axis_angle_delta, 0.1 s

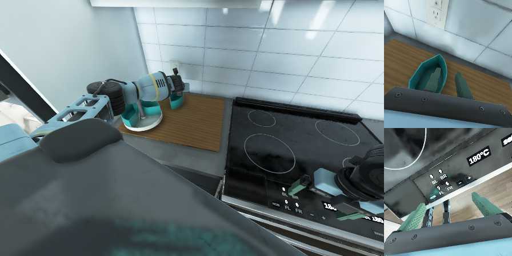R 380 -206 1015, 0 0 -100, 0 -100 0, 110. L 707 502 1026, 73 37 -57, 46 -89 1, 35. Base. Head 32 45. Camera 91 43 1438, 60 37 -71, 53 -85 0

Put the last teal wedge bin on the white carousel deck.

right position: 0.0 0.0 0.0
left position: 0.1 0.0 -0.3; rotation: -0.32 0.65 0.69 0.1
base: 0.0 0.0 0.0
head: -0.1 0.0
